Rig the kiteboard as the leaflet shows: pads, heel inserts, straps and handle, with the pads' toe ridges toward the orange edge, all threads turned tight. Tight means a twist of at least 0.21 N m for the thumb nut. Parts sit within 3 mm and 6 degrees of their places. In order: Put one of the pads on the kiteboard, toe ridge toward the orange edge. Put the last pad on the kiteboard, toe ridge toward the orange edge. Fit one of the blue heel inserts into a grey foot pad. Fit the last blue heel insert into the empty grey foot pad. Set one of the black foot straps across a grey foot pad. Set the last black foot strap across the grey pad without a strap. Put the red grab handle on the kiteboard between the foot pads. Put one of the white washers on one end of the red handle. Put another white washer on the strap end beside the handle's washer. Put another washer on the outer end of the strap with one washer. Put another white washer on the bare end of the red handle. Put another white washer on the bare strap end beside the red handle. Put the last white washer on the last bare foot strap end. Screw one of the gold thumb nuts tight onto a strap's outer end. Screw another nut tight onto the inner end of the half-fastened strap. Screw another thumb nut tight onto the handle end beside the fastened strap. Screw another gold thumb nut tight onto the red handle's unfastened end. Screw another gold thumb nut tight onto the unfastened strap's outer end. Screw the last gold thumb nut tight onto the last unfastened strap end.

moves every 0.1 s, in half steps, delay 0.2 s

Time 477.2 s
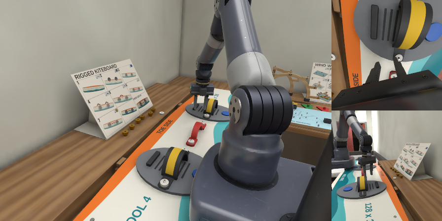C524 R541602486500600499600500496042e547485425

R390508536
R392512534501502502500
R399514532499504502500
R412516527
R429516521502502501500
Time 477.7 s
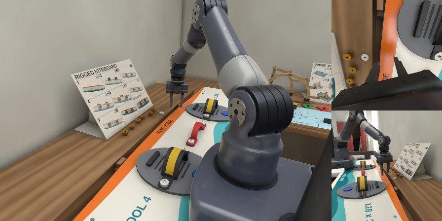C524 R515604494500600499600500493042e534493429

R448514516
R466512510
R482508506
R493504502
R500500500
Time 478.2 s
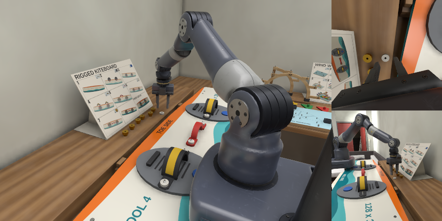C524 R499609499500600499600500492042e525503432

hold
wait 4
R503498497
hold
hold
hold
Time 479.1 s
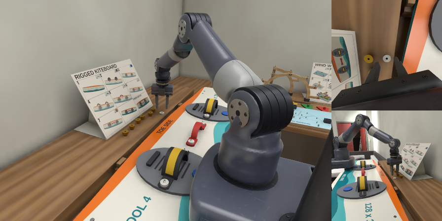C524 R499609499500600500600500492042e524504433

R500510500
R500522500
R500528500
R500526500
R501522498
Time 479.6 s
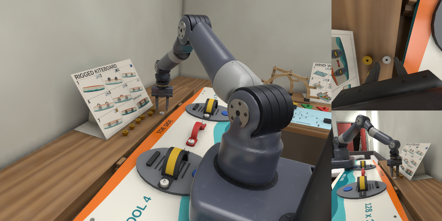C524 R499612499500600500600500492042e524506433

R501516498
R501510498
hold
hold
R502496499500500500460
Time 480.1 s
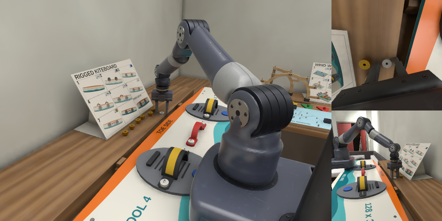C524 R499617499500600500600500492042e523509435

hold
hold
hold
hold
hold
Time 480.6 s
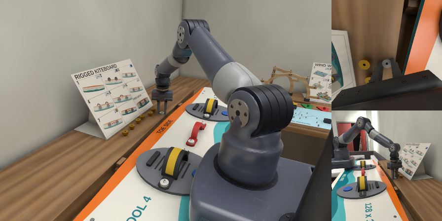C524 R499617499500600499600500492024e523509435

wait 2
R507484506
R519468515
R541462531
R565468546500502500500
R583474555
R593478555500502500500
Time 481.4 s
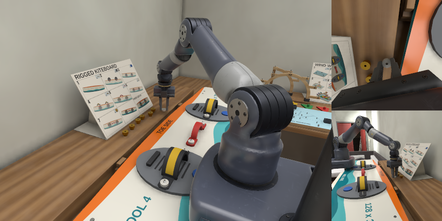C524 R503612503500600500600500492023e526508435

R600480551
R604482544500502500500
R610482539500504500500
R611486533
R611488525502502499500
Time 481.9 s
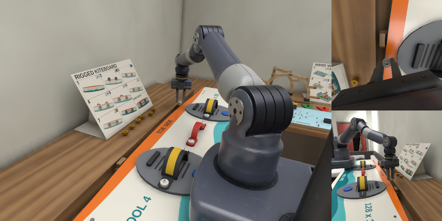C524 R531606519499600499599501490023e543516442

R613488519502502499500
R609490510
R604494504500502500500
R591494499
R572496494
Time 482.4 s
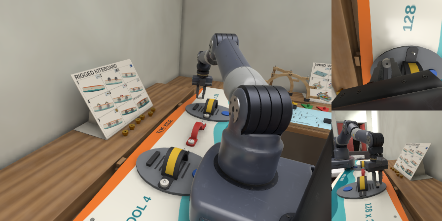C524 R558603525499600500599501488023e556521444

R554500491
R537502493501502498500
R520502495
R509502496
hold
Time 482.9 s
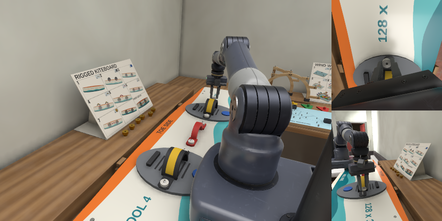C524 R576603525499600500599500487023e565523444

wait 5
R499498498
hold
R498498499
hold
R499500498
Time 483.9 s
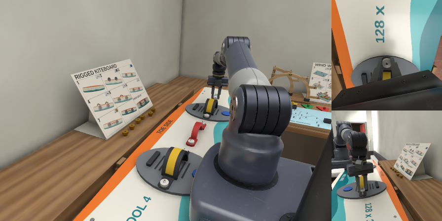C524 R577604525500600500599500486023e566523444

R498500493
R495500488
R495500488
R495502488
R496504491
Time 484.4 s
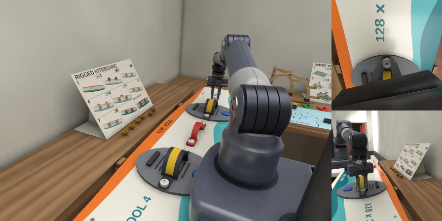C524 R576604524500600500599500486023e565521444

R496506491
R498508493
R497508495
R499508496
R499508498
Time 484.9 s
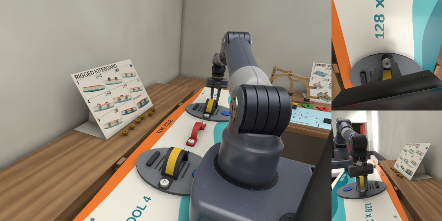C524 R576606522500600500599500486023e565518443

R501510498
R501510498
R499512498
R499508498
R500508500
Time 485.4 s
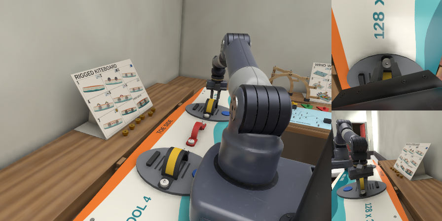C524 R576609522500600500599500486023e565520443

R500508500
hold
R499500498
hold
hold
R499498498500500500510
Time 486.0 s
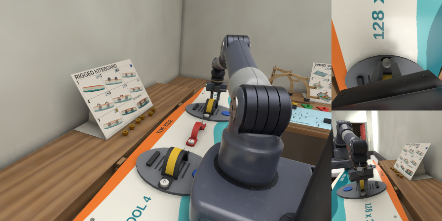C524 R576611522500600500599500486023e565521444

hold
hold
hold
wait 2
R494476500500498500500
R483454504500496500500
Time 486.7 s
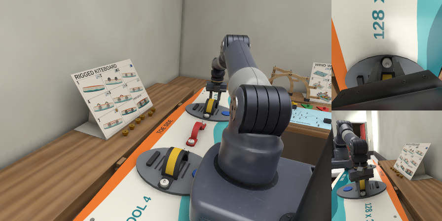C524 R575611522500600500599500486033e565521444

R451444512500490500500
R417450516500484500510
R391466515500482500500
R380482510500480500500
R373494502500478500500
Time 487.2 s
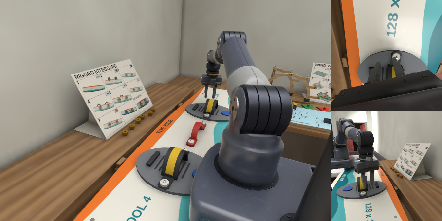C524 R565601524500600500600500494038e559518443

R375500495500478500500
R375506486499476502500
R379510479499476502500
R377512472500478500500
R379514467500478500500
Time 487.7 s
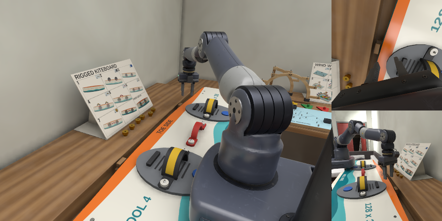C524 R532600524500600499599500514043e542519443

R383518457500478500500
R392518454502480501500
R407516453501484502500
R424514458499488502500
R445514465500490500500
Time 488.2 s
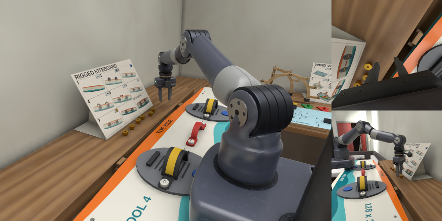C524 R500605514501600499594500534043e525517438

R465512474500494500500
R482508483
R492504492
R497500495
hold
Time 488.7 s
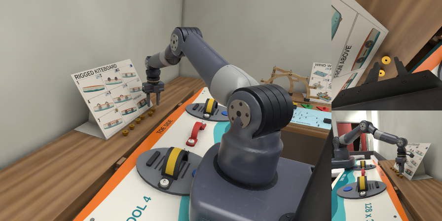C524 R486609505500600499591500541043e518515435

hold
hold
hold
R502498499
R504498499
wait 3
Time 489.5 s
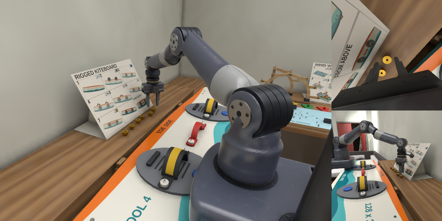C524 R486609505500600499591500541043e518515435

R501510498
R501520498
R501526498
R500524500
R502522501
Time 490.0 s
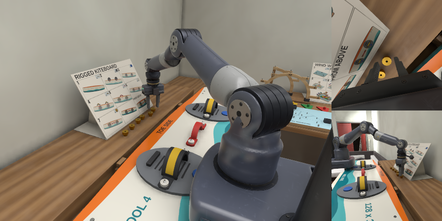C524 R486612505500600499591500541043e518517435

R502518499
hold
R501502498
R501498498
R501498498500500500460
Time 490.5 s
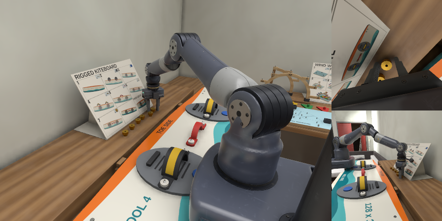C524 R486617505500600499591500541043e517520436

R501496498500500500460
R501498498500500500463
hold
hold
hold
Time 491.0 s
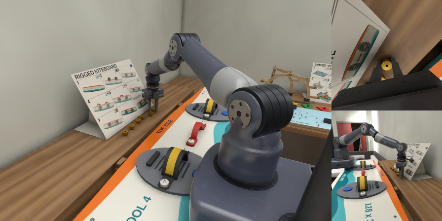C524 R486617505500600499591500541027e517520436

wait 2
R511480505502494501500
R523464514502486501500
R550456530500470500500
R576456540498452499500
R592458542500440500500
R597464540500434500500
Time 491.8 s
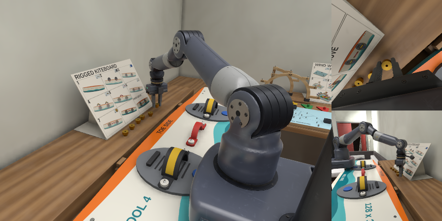C524 R494610510500600499583500556027e521518437

R601468534500432500500
R600472528500432500500
R598474521500432500500
R597476517501432498500
R598480513502432499500
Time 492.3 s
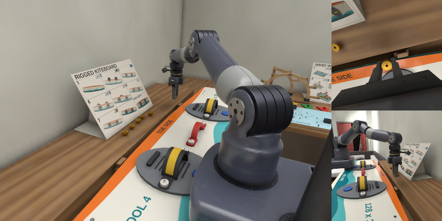C524 R520601521500600499535501594027e535518441

R597480509502432501500
R601484501500432500500
R604488496500432500500
R608492491501434498500
R605498486501436498500
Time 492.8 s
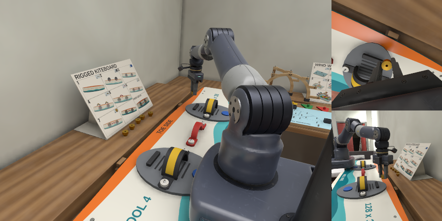C524 R550597524499600499465500594027e552515443

R591508482500446500500
R573518480500458500500
R547524485501472498500
R525526490501484498500
R510520494500492500500
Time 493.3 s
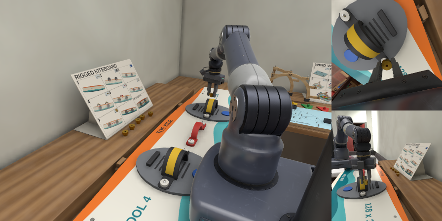C524 R572599521500600500429500570027e562513441

R503510497
hold
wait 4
R497498497
hold
hold
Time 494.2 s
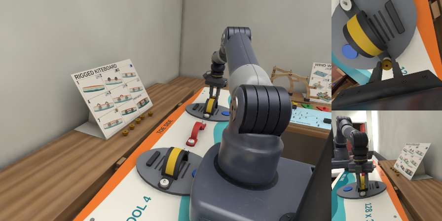C524 R574603520500600499425500566027e564514442

hold
R505502503
R511506505
R512512503
R508514502
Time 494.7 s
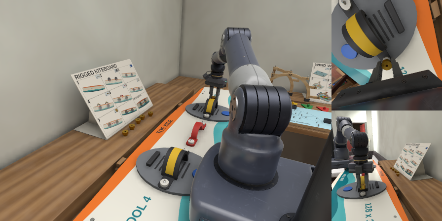C524 R574604521500600499425500566027e564516442

R502516501
R501512498
R501506498
hold
hold
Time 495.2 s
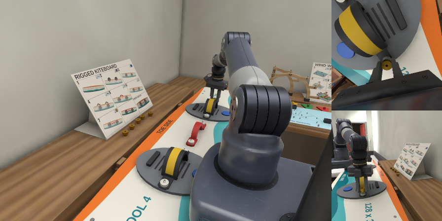C524 R576608521500600499425500566027e565519443

R498498499502550501500
R500498500502598501500
R500498500500616500500
R500498500500620500500
R500498500501620498500
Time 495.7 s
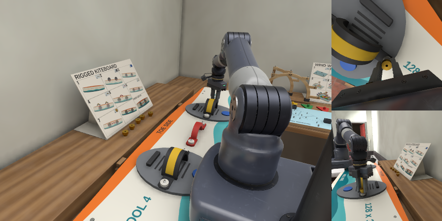C524 R576608521500600499474501597027e565519443

R500498500500620500500
R501498498500620500500
R501498498500618500500
R501498498500618500500
R501498498500618500500
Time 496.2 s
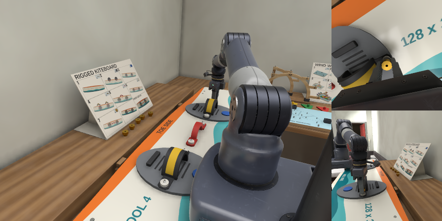C524 R576608521500600499568501573027e565519443

R499498498500618500500
R499498498500618500500
R499498498500616500500
R499498498500618500500
R499498498500618500500
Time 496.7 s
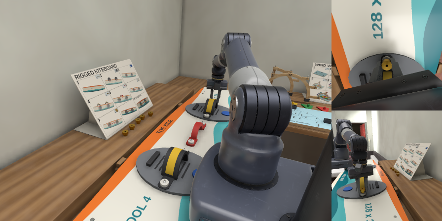C524 R576608521500600499596500471027e565519443

R499498498500620500500
R499498498500618500500
R499498498500616500500
R499498498500618500500
R497498497500620500500
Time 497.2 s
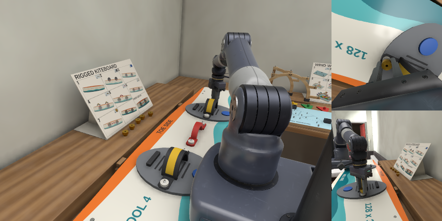C524 R576608521500600499517499402027e565519443

R496498499500618500500
R496500499500618500500
R498500499500618500500
R498500499500604500510
R498498499500522500509
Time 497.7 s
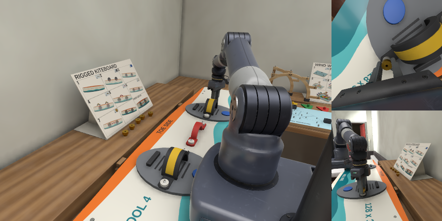C524 R576608521500600500413499450027e565519443

R498496499500434500500
R501496498500394500500
R501494498500382500500
R501494496500382500500
R499494496500384500500
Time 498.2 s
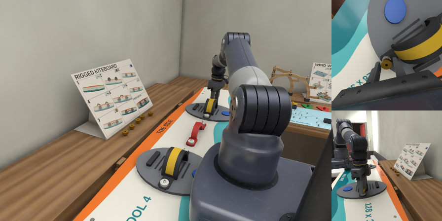C524 R575608521500600499445499416036e565519443

R501496498500384500500
R501496498500384500500
R501496498500384500500
R499496498500384500500
R499498498500384500500
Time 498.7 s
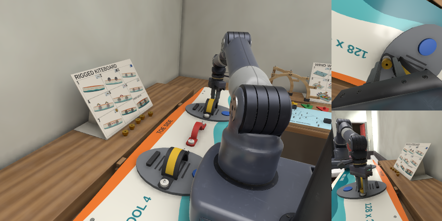C524 R576607521500600499540500408036e565519443

R499500498500386500500
R501498498500384500500
R501498498500384500500
R501498498500384500500
R499498498500384500500
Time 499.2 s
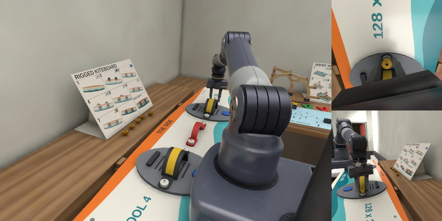C524 R576607521500600499600500493036e565518443

R499498498500386500500
R499498498500384500500
R500498500500384500500
R500500500500384500500
R501500498502382501500
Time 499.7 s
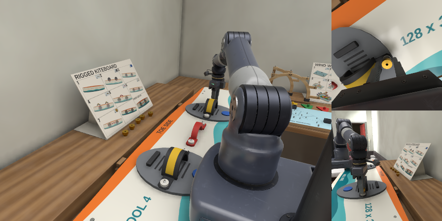C524 R576607521500600499552501585036e565518443

R499498498502382501500
R499496498500384500500
R499498498500384500494
R501500498500386500500
R501498498502392501500
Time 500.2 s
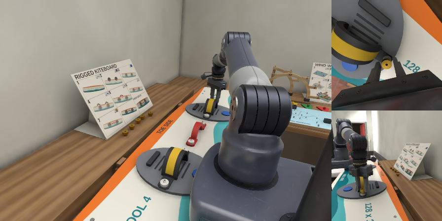C524 R575607521499600499448501585036e565519443

R501498498502432501500
hold
R501498498500496500500
hold
hold
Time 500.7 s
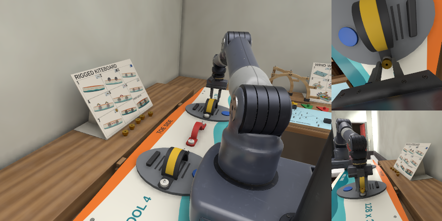C524 R576607521499600499408499538030e565518443

hold
R499498498500550500485
R499498498500598500500
R499498498500614500500
R499498498500618500500
R499498498500616500500
R499498498500616500500
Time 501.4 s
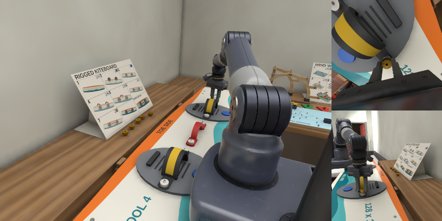C524 R576607521499600500444500583027e565518443

R499498498500618500500
R499498498500620500500
R499498498500618500500
R499498498500620500500
R499498498499616502500
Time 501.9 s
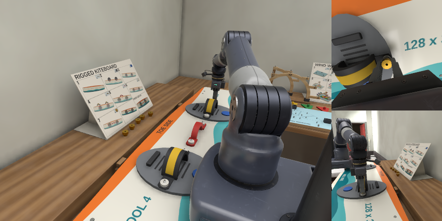C524 R576607521500600500548500588027e565518443

R499500498499616502500
R499500498500618500500
R499500498500620500500
R499500498499618502500
R499500498499616502500
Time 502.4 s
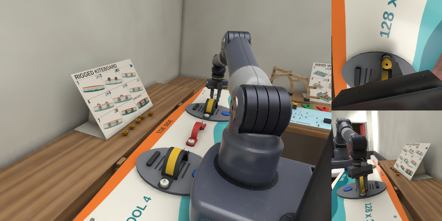C524 R576607521500600500600500497027e565518443

R499500498500618500500
R499500498500618500500
R499500498500618500500
R499500498500616500500
R499500498502616501500
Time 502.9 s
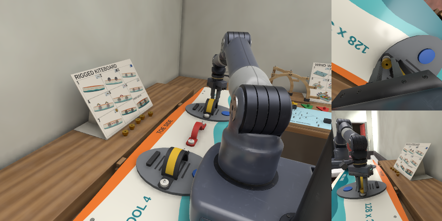C524 R576607521500600499542499409027e565519443

R499500498502618501500
R499500498500618500500
R499500498500618500500
R499500498500616500500
R499500498500600500510
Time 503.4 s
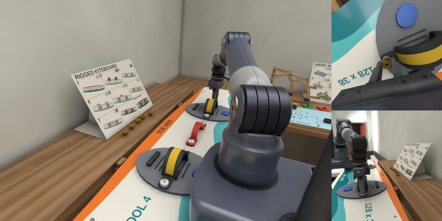C524 R576607521500600499437499422027e565519443

R499500498500520500509
R500498500500432500500
R500498500502390501500
R501498498502384501500
R501496498500382500500
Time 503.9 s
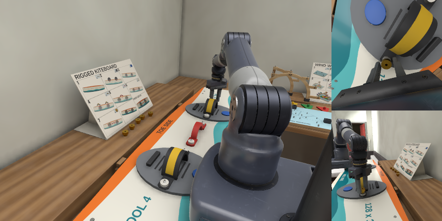C524 R575607521500600499418499442036e565519443

R501498498500380500500
R499500498500382500500
R499498498500384500500
R501496498500382500500
R501498498500384500500
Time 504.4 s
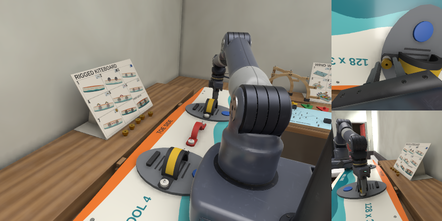C524 R575607521500600499515499401036e565519443

R501498498500384500500
R499498498500382500500
R499498498500384500500
R501498498500382500500
R501498498500384500500
